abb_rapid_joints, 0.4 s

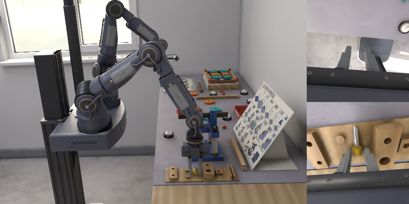R joints -5 57 -29 90 -6 31 -95, 503 -327 26, 0 -14 -99, 100 -3 0, 28. L joints -53 24 -71 118 4 49 -18, 367 275 227, 0 0 -100, 0 -100 0, 28. Torso joints 578. Base. Camera 406 -1514 772, -5 94 -34, 100 3 -5
T_ROB_R: MoveAbsJ [-4.7,56.9,-29.4,90.2,-6.0,31.1,-94.7], vmax, fine, tool0;
T_ROB_R: g_MoveTo 27.8;
T_ROB_L: MoveAbsJ [-53.0,23.6,-70.7,117.7,4.0,48.7,-17.5], vmax, fine, tool0;
T_ROB_L: g_MoveTo 27.9;
Set_torso [578.0];
Set_base [0.0,0.0,0.0];

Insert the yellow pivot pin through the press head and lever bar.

T_ROB_R: MoveAbsJ [-5.1,58.0,-30.3,90.0,-4.1,30.4,-95.9], vmax, fine, tool0;
T_ROB_R: g_MoveTo 0.0;
T_ROB_L: MoveAbsJ [-53.1,23.6,-70.7,117.7,4.0,48.7,-17.5], vmax, fine, tool0;
